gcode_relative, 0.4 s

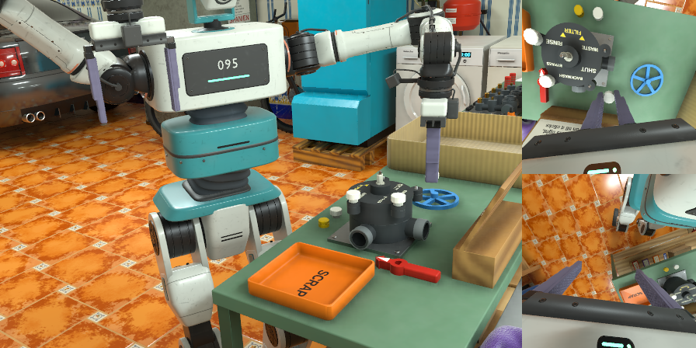R 290 -234 308, 0 0 -100, 0 100 0, 128. L 465 317 115, 0 -1 -100, -74 67 0, 25. Camera 1325 -416 528, -87 35 -34, 40 91 -7

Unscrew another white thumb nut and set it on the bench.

T2 G91 G1 X-5.0 Y21.7 Z-47.0 A0.1 B-0.3 C-45.4 S0.3
